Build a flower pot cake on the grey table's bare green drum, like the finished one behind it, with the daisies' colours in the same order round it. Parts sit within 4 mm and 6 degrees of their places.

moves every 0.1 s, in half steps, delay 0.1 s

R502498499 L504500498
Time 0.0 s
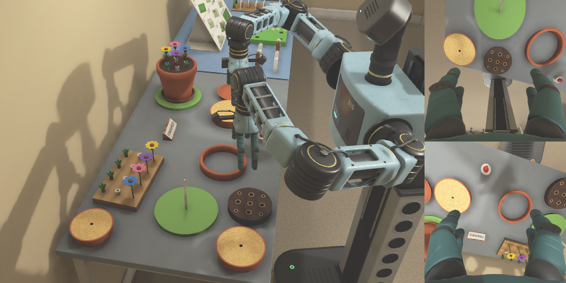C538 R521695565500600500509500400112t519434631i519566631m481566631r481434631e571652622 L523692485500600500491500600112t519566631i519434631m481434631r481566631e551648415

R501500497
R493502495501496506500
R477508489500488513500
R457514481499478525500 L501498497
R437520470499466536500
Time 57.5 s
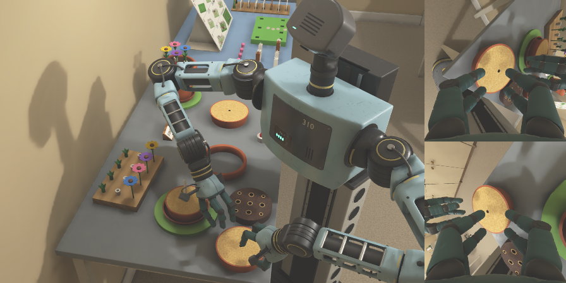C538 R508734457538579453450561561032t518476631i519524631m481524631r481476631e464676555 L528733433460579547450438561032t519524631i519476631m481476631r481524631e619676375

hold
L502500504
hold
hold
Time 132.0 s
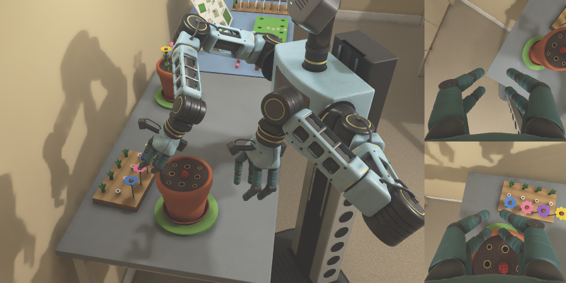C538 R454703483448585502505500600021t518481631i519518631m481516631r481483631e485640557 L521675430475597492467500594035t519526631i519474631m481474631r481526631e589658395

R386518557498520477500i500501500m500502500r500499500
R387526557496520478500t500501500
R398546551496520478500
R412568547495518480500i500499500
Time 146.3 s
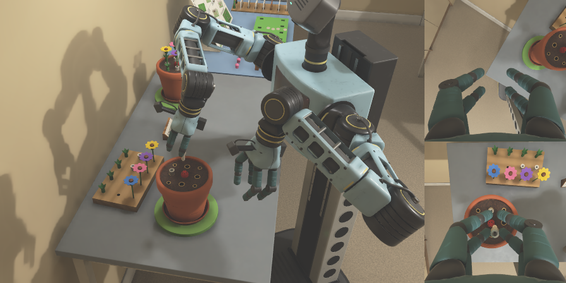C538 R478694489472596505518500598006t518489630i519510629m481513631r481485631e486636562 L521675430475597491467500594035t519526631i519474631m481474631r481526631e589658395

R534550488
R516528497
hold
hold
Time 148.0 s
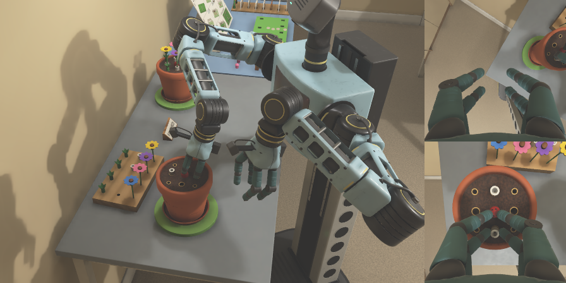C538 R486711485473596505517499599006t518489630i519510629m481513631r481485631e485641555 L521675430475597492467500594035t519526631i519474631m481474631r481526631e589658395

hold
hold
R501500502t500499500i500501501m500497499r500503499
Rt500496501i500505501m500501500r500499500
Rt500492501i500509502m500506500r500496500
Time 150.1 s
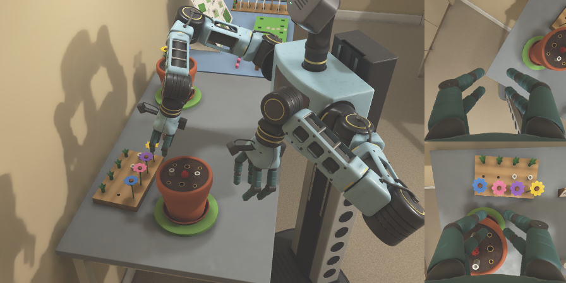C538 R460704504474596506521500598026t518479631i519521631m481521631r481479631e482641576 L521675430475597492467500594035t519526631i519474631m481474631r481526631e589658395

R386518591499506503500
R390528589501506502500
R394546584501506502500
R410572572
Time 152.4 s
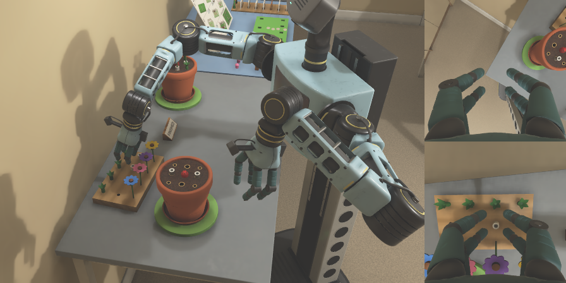C538 R430735528474596507527500596026t518479631i519521631m481521631r481479631e480658588 L521675431475597491467500594035t519526631i519474631m481474631r481526631e589658395

R503538501
R503528501
R503516501
hold
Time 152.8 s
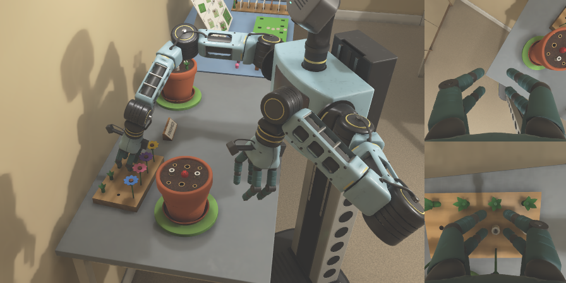C538 R430742528474596507527500596026t518479631i519521631m481521631r481479631e479661587 L521675430475597491467500594035t519526631i519474631m481474631r481526631e589658395

hold
R501500502
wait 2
R502502504503498501500t500505500i500495500m500490500r500510500
R502504504
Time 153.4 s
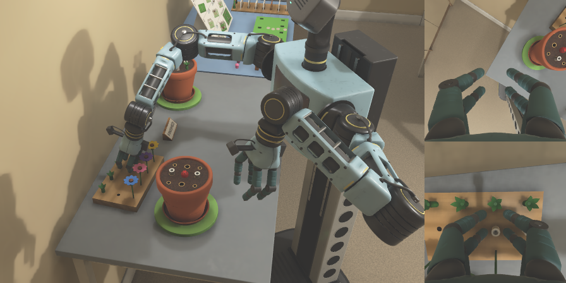C538 R430743528474596507527500596026t518479631i519521631m481521631r481479631e479661587 L521675430475597491467500594035t519526631i519474631m481474631r481526631e589658395

Rt500505500i500495500m500495500r500504500
Rt500505500i500495500m500496500r500504500
R501500502i500497500m500499500r500501500
Rt500503499i500496498m500494498r500506498
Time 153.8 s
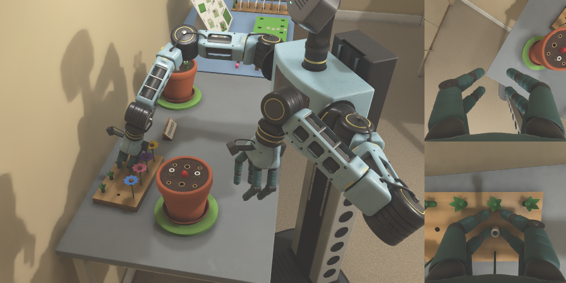C538 R430744528473596508526499597015t518484631i519516631m481515631r481485631e479661586 L521675430475597491467500594035t519526631i519474631m481474631r481526631e589658395

hold
R501498502
R501490502
R501480502
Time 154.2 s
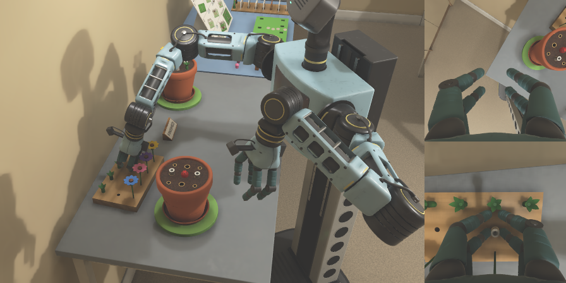C538 R430744529473596508526499597008t518487630i519512629m481514631r481486631e479661586 L521675430475597491467500594035t519526631i519474631m481474631r481526631e589658395

R503470501
R503460501
R503438501
R501414502
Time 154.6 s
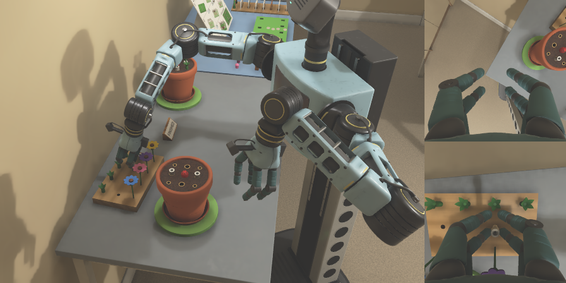C538 R430739528473596508526499597008t518487630i519511629m481514631r481486631e479660587 L521675430475597491467500594035t519526631i519474631m481474631r481526631e589658395

R501388502
R502372499
R508364494500494500500
R516366483499484498500e513444500
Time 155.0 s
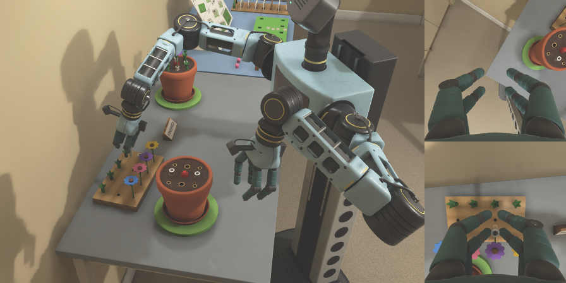C538 R430721528473596508526500597008t518487630i519511629m481514631r481486631e481653590 L521675431475597491467500594035t519526631i519474631m481474631r481526631e589658395

R533378462499474498500
R551396440500466500500
R570420420502460499500
R583444409502458499500
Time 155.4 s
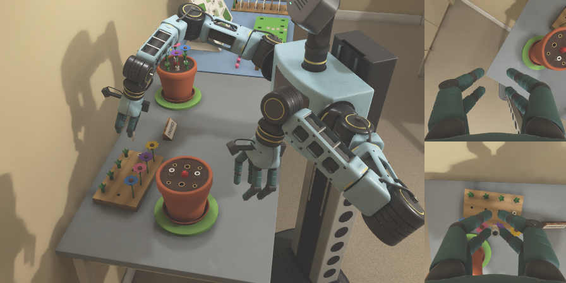C538 R434703523472596504514500599008t518487630i519511629m481514631r481486631e483645590 L521675431475597491467500594035t519526631i519474631m481474631r481526631e589658395

R586464403500454500500
R590476401499452498500
R590482401499452498500
R592486400499452498500
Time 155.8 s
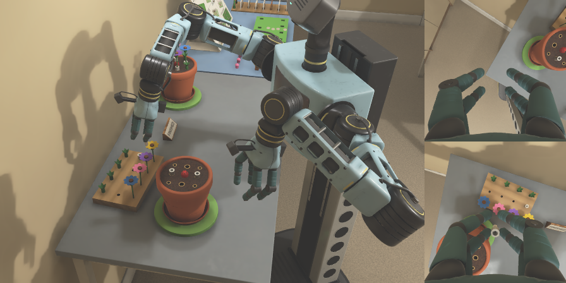C538 R449695505472596497485499599008t518487630i519511629m481514631r481486631e483641582 L521675430475597491467500594035t519526631i519474631m481474631r481526631e589658395

R594488399499452498500
R594494399499454498500e506490426
R593508402497458499500
R588524406497462499500
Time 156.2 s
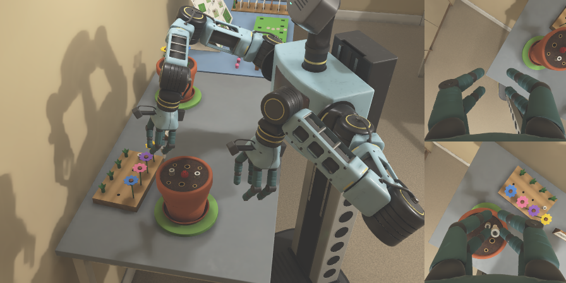C538 R464693487475596490459499591008t518487630i519511629m481514631r481486631e483639571 L521675430475597491467500594035t519526631i519474631m481474631r481526631e589658395

R571548426498468501500
R549562450498476501500
R526550476499484498500
R512528492
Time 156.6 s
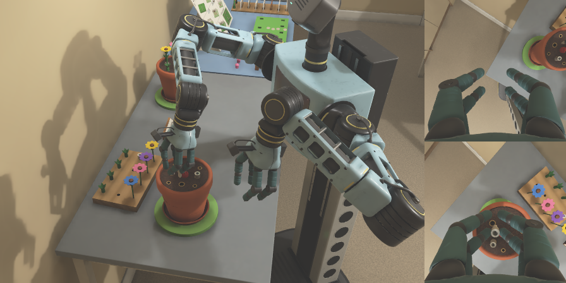C538 R475701475477596486444499583008t518487630i519511629m481514631r481486631e484641560 L521675430475597492467500594035t519526631i519474631m481474631r481526631e589658395

hold
R502502504498500501500
hold
R501500502
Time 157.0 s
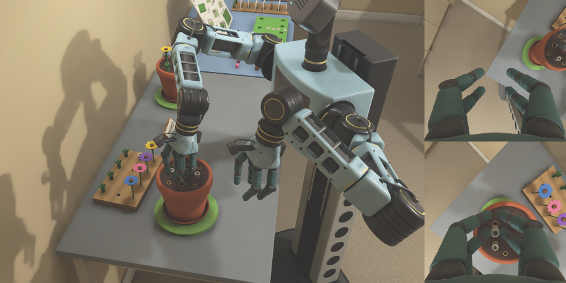C538 R476703474478596485442499581008t518487630i519511629m481514631r481486631e483643559 L521675430475597491467500594035t519526631i519474631m481474631r481526631e589658395

hold
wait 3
R501500502
R499504503
R499512503
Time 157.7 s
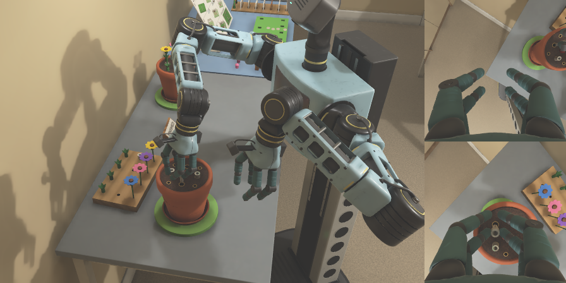C538 R476704474477596484442500582008t518487630i519511629m481514631r481486631e483643559 L521675430475597492467500594035t519526631i519474631m481474631r481526631e589658395

R499518503
R502524504
R502528504
R502530504
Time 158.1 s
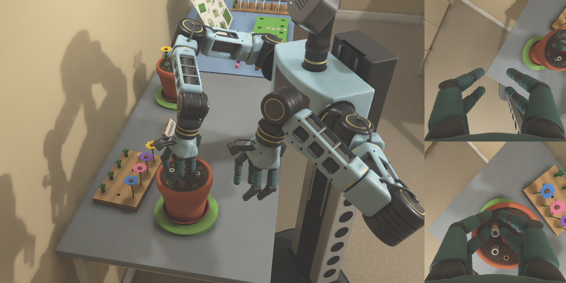C538 R475707474477596485442499582008t518487630i519511629m481514631r481486631e483644559 L521675430475597492467500594035t519526631i519474631m481474631r481526631e589658395

R501530502
R502522504
hold
hold
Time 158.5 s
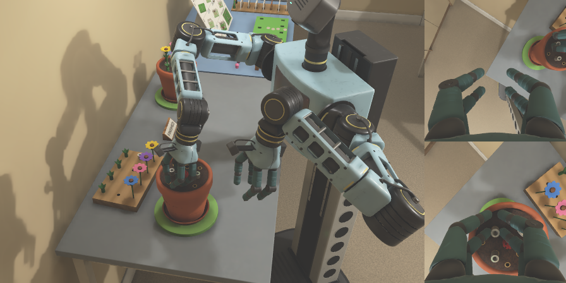C538 R475711474477596485442499582008t518487630i519511629m481514631r481486631e483646558 L521675430475597492467500594035t519526631i519474631m481474631r481526631e589658395

hold
R501498502
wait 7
Rt500497500i500503501m500498499r500502499
Rt500494501i500507502m500503500r500497500
Rt500492501i500509502m500507500r500494500
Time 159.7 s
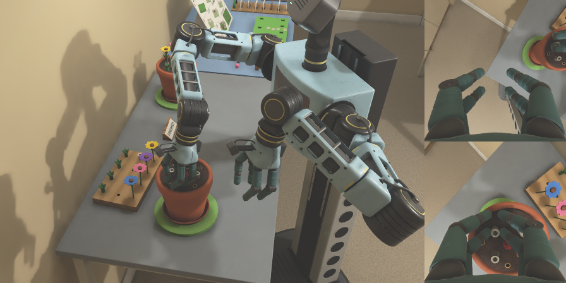C538 R475712474477596484442500582009t518487630i519512629m481514631r481485631e483646558 L521675430475597492467500594035t519526631i519474631m481474631r481526631e589658395

Rm500507500r500494500
Rm500505500
Rm500502500
hold
R502494504i500501500
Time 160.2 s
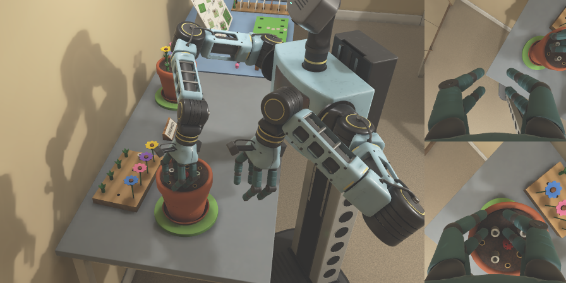C538 R475712474477596484442500582025t518479631i519520631m481521631r481479631e483646558 L521675430475597492467500594035t519526631i519474631m481474631r481526631e589658395

R501478502
R499456507500502500500
R488432521500508500500
R476422543499516498500
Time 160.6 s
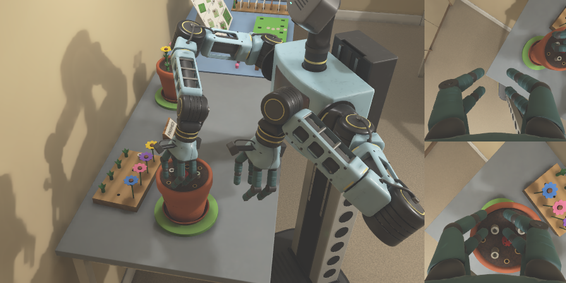C538 R475707474477596485443499582026t518479631i519521631m481521631r481479631e483645559 L521675430475597492467500594035t519526631i519474631m481474631r481526631e589658395

R456436575499524498500
R440460600500530500500
R428486617500536500500e496490593
R424506623500540500500
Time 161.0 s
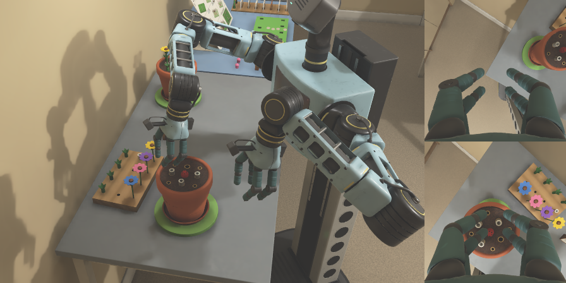C538 R467698486476596487454500589026t518479631i519521631m481521631r481479631e482641568 L521675430475597492467500594035t519526631i519474631m481474631r481526631e589658395

R423518626500544500500
R424522628502546499500
R424524628502548499500
R426524627502548499500
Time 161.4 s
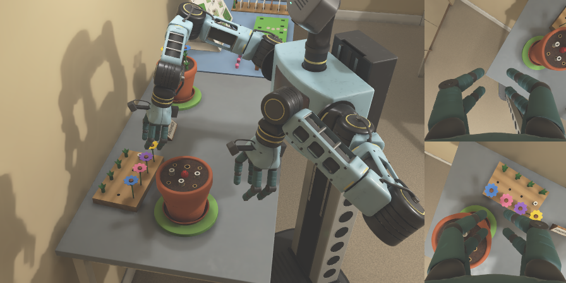C538 R455700507474596493477501597026t518479631i519521631m481521631r481479631e483642584 L521675430475597492467500594035t519526631i519474631m481474631r481526631e589658395

R428528626503548501500
R427534624503546501500
R431550620501544502500e514524557
R437568608501540502500
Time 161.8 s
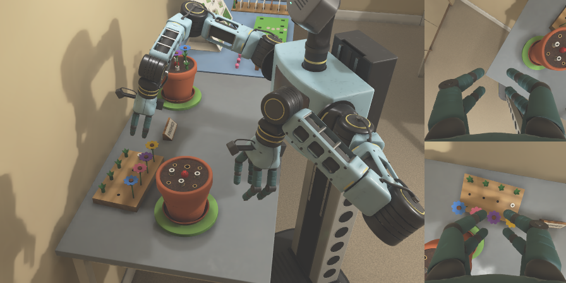C538 R442705527473596500504501600026t518479631i519521631m481521631r481479631e485646597 L521675431475597492467500594035t519526631i519474631m481474631r481526631e589658395

R451594588501536502500
R466612563502530499500
R482618537502520499500
R493604517
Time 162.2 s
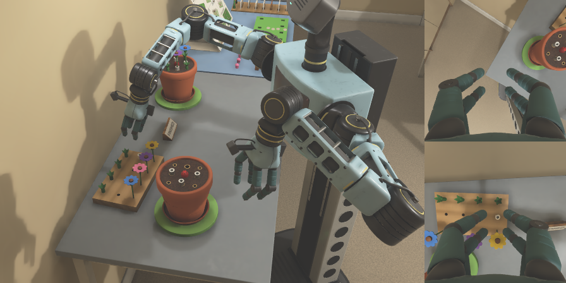C538 R434721541474596506524500597026t518479631i519521631m481521631r481479631e486651604 L521674431475597491467500594035t519526631i519474631m481474631r481526631e589658395

R501570506
hold
R503512501499500503500
R503502501
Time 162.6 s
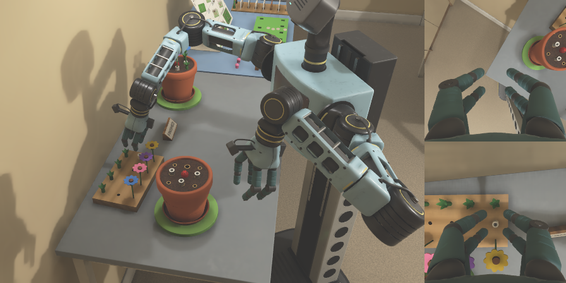C538 R434732543474596507527500596026t518479631i519521631m481521631r481479631e484656603 L521675431475597491467500594035t519526631i519474631m481474631r481526631e589658395

hold
hold
R501512502
R501532502
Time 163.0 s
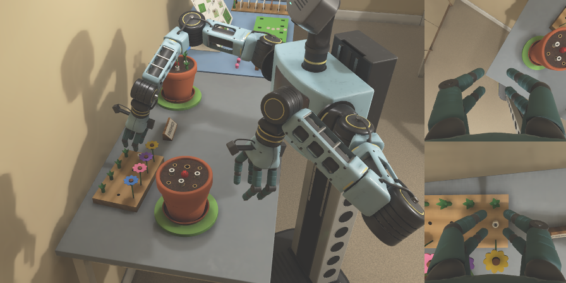C538 R434732543473596507527500596026t518479631i519521631m481521631r481479631e484657603 L521675431475597491467500594035t519526631i519474631m481474631r481526631e589658395

R501548502
R501550502
R501542502
R503532501e494508487
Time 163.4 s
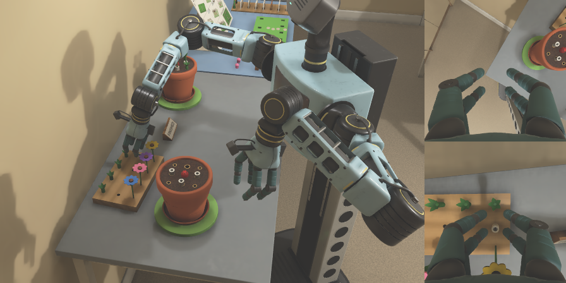C538 R433740543474596507527500596026t518479631i519521631m481521631r481479631e484659602 L521675431475597491467500594035t519526631i519474631m481474631r481526631e589658395

R503520501
R503510501
hold
hold
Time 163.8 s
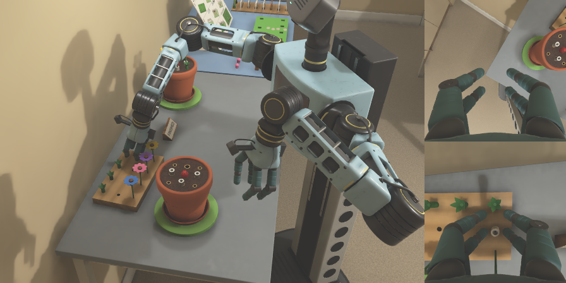C538 R434743543474596507527500596026t518479631i519521631m481521631r481479631e483660600 L521675431475597491467500594035t519526631i519474631m481474631r481526631e589658395

hold
R501502502t500505500i500495500m500495500r500505500
R501504502503500501500
Rt500506500i500495500m500495500r500505500
Rt500506500i500495500m500495500r500505500
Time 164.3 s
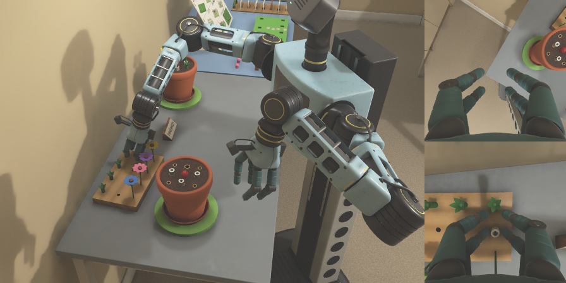C538 R433744543473596508527500596018t518483631i519517631m481518631r481482631e483660600 L521675431475597491467500594035t519526631i519474631m481474631r481526631e589658395

Ri500495500m500495500r500505500
Rt500502499i500497499m500497499r500503499
Rt500502499i500496498m500495498r500505498
R503498501
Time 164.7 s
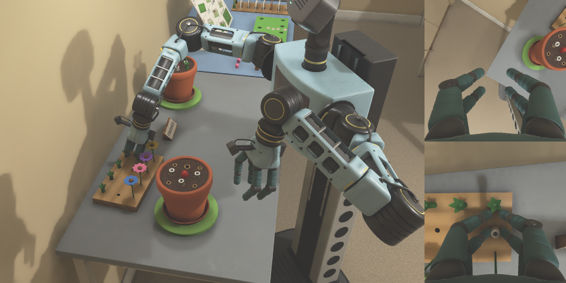C538 R433744543473596508527499596009t518488631i519513631m481515631r481485631e483660600 L521675431475597491467500594035t519526631i519474631m481474631r481526631e589658395

R503490501
R502480499
R502470499i500499500
R503460501
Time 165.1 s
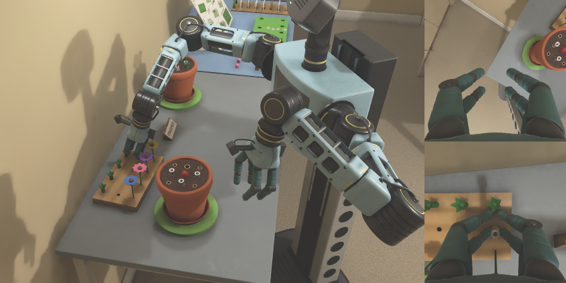C538 R434742543473596508527499596006t518489630i519511629m481514631r481486631e483660600 L521675431475597491467500594035t519526631i519474631m481474631r481526631e589658395

R501438502
R501414502
R503388501
R504370498
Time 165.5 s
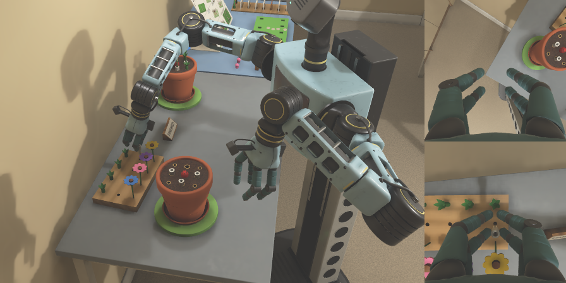C538 R433731543473596508527500596005t518489630i519510629m481514631r481486631e484657602 L521675431475597491467500594035t519526631i519474631m481474631r481526631e589658395

R510362493500508500500e512448503
R519364484500516500500
R541380465500526500500
R562400444502534499500
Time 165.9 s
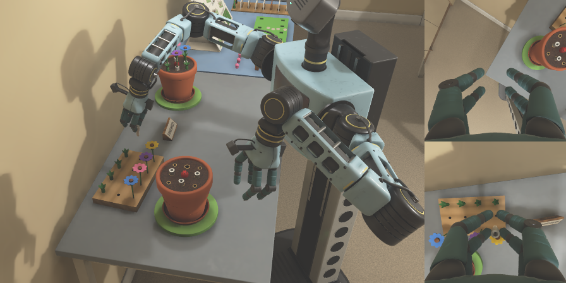C538 R435709541473596509532500595005t518489630i519510629m481514631r481486631e486649604 L521675431475597491467500594035t519526631i519474631m481474631r481526631e589658395

R583432424501542497500
R593458413502548499500
R600478407500550500500e489464412
R602490407500550500500
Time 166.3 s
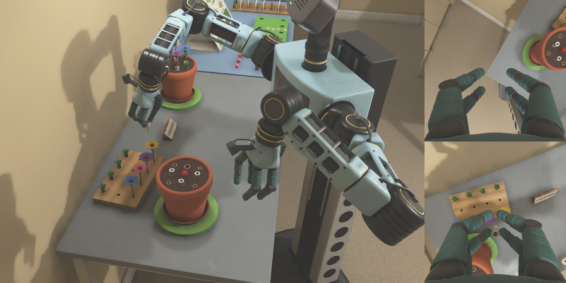C538 R448698529476596515553500585005t518489630i519510629m481514631r481486631e485642595 L521675431475597491467500594035t519526631i519474631m481474631r481526631e589658395

R604496408500550500500
R606498407499548498500
R605504405499546498500
R603512406499542498500
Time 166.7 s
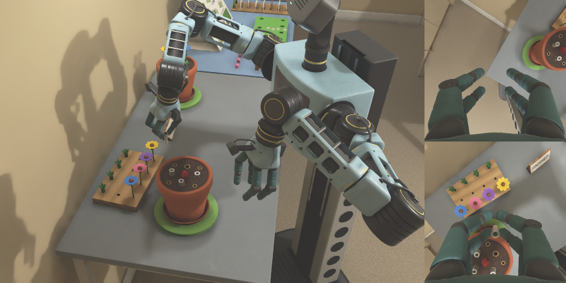C538 R465697513481596521574500567005t518489630i519510629m481514631r481486631e484637580 L521675430475597491467500594035t519526631i519474631m481474631r481526631e589658395

R590528419499534498500
R572538437497526499500
R544532463
hold
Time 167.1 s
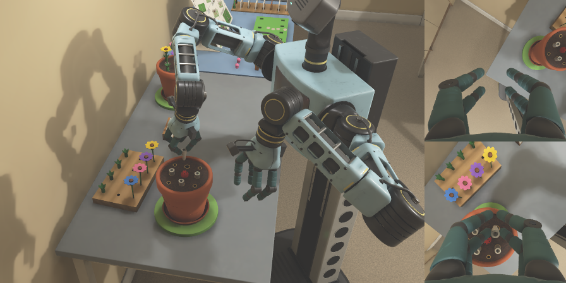C538 R478702500485596525586500552005t518489630i519510629m481514631r481486631e485637564 L521675430475597491467500594035t519526631i519474631m481474631r481526631e589658395

R507508497
R503502501500500500500
hold
hold
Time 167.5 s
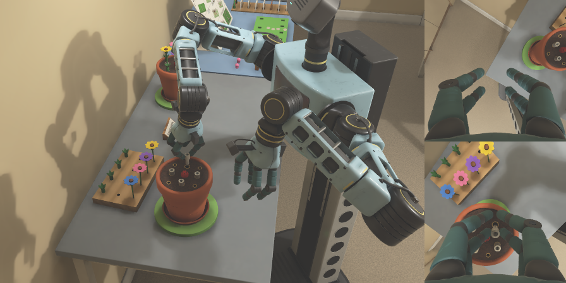C538 R480703499486596524586500550005t518489630i519510629m481514631r481486631e485638561 L521675431475597491467500594035t519526631i519474631m481474631r481526631e588658395

hold
R500502504
R501504506497502499500
R501510506
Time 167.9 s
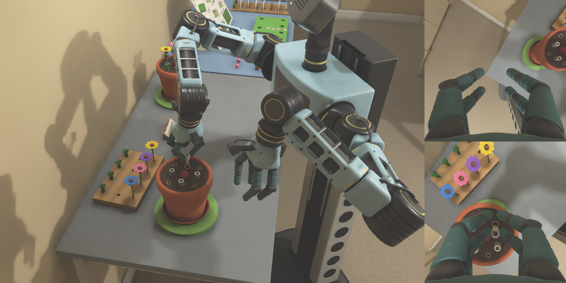C538 R480704499486596524586500550005t518489630i519510629m481514631r481486631e485638561 L521675430475597492467500594035t519526631i519474631m481474631r481526631e589658395

R500516504
R502524504
R501530502
R502532504
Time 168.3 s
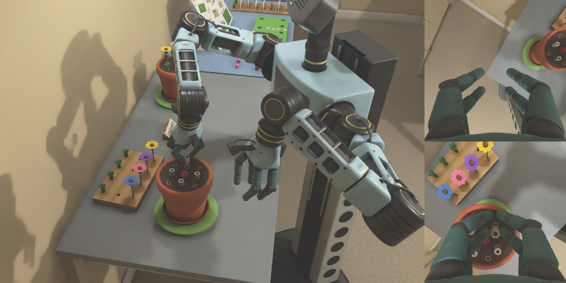C538 R480707499487596524587500550005t518489630i519510629m481514631r481486631e484639561 L521675430475597492467500594035t519526631i519474631m481474631r481526631e589658395

R502530504
R502522504
hold
hold
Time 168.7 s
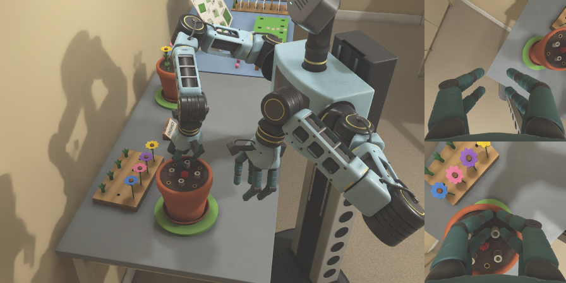C538 R480711499487596524587500550005t518489630i519510629m481514631r481486631e483642561 L521675430475597492467500594035t519526631i519474631m481474631r481526631e589658395

hold
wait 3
R500498504
hold
hold
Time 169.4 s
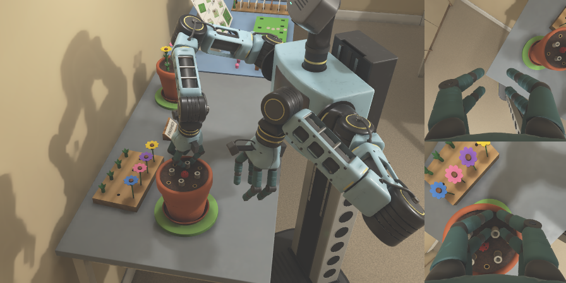C538 R480712499487596524587500550005t518489630i519510629m481514631r481486631e483642561 L521675430475597492467500594035t519526631i519474631m481474631r481526631e589658395

hold
R501500502
Rt500498500i500503500m500498499r500501499
Rt500493500i500507501m500503500r500497500
Rt500490500i500510501m500506500r500494500
Ri500509501m500507500r500494500
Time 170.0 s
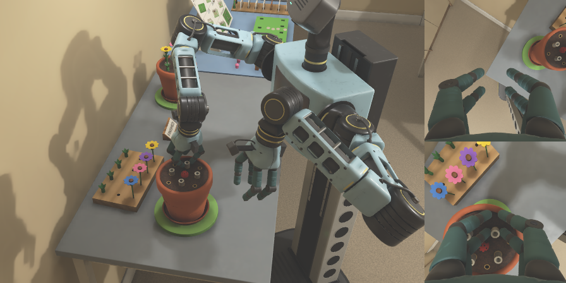C538 R480712499487596524587500550012t518485630i519514630m481515631r481484631e483642561 L521675430475597492467500594035t519526631i519474631m481474631r481526631e589658395

Rt500496501i500506501m500505500
R502496504
R502480504
R499460503501498502500
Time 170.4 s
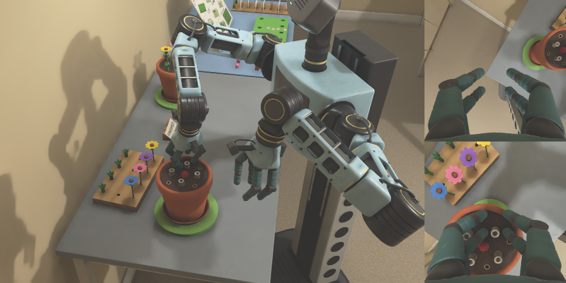C538 R480711499487596524587500550025t518479631i519521631m481521631r481479631e483642561 L521675430475597492467500594035t519526631i519474631m481474631r481526631e589658395

R483438502503486501500
R461428503504474503500
R436442504506462504500
R419468506508456507500e503490505
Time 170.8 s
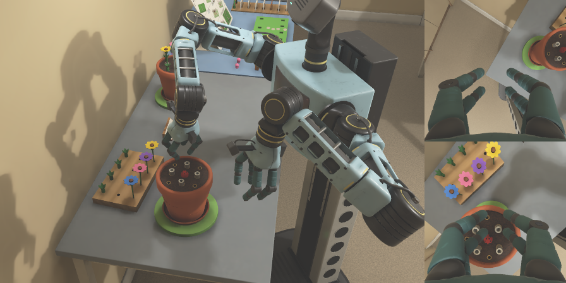C538 R476702499484596524582500557025t518479631i519521631m481521631r481479631e484639562 L521675430475597492467500594035t519526631i519474631m481474631r481526631e589658395

R411494505508452507500e499500503
R411510505507450510500
R418520504507450510500
R422524504505450511500
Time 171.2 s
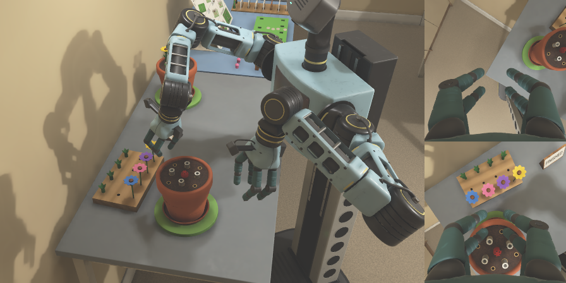C538 R461701500474594522564499577026t518479631i519521631m481521631r481479631e484638563 L521675430475597492467500594035t519526631i519474631m481474631r481526631e589658395

R427524504504450509500
R431526504503448510500
R431524504503448510500
R433524504503448512500
